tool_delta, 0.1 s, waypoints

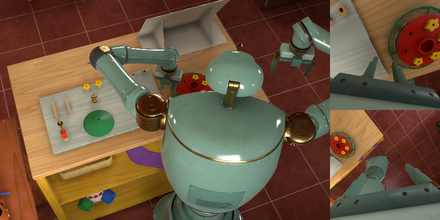R 485 1223 970, 0 100 0, 99 0 -12, 110. L 48 1526 1106, 1 100 1, 97 -1 -26, 40. Camera 2393, 2 84 54, 100 -2 0

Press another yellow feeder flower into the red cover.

R500500500500500500500 L493425500500499500500
